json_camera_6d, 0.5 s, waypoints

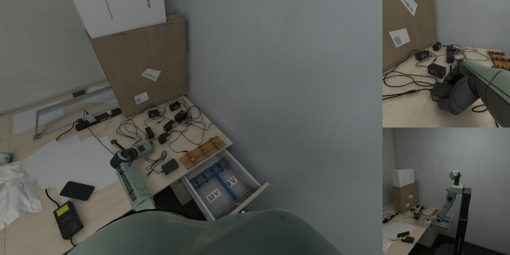R -310 116 989, -33 18 93, 80 -46 38, 36, tips 19 29 148, 30 83 150, 8 84 150, -13 49 72. Base. Head -39 50. Camera 1040, 0 -64 -77
{"arm": {"position": [-0.310, 0.116, 0.989], "rotation": [-0.493, -0.870, -0.010, 0.804, -0.460, 0.378], "gripper": 0.036, "thumb": [0.019, 0.029, 0.148], "index": [0.030, 0.083, 0.150], "middle": [0.008, 0.084, 0.150], "ring": [-0.013, 0.049, 0.072]}, "base": [0.000, 0.000, 0.000], "head": [-0.680, 0.881]}

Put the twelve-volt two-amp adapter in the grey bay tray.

{"arm": {"position": [-0.312, 0.107, 0.977], "rotation": [-0.506, -0.862, -0.030, 0.810, -0.487, 0.328], "gripper": 0.022, "thumb": [0.022, 0.058, 0.139], "index": [0.029, 0.069, 0.146], "middle": [0.007, 0.068, 0.144], "ring": [-0.013, 0.050, 0.069]}, "base": [0.000, 0.000, -0.001], "head": [-0.673, 0.881]}
